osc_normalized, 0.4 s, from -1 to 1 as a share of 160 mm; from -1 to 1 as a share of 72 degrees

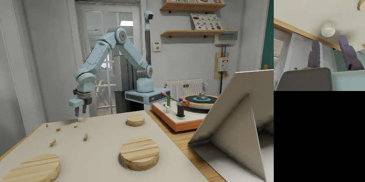R 127 -571 60, -24 -9 -97, 36 -93 -1, 35. Base. Camera 827 -788 287, -73 65 -19, 67 74 -5

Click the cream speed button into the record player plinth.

[-0.006, -0.008, -0.003, 0.000, 0.000, 0.000, 0.03, 0.000, 0.000, 0.000]
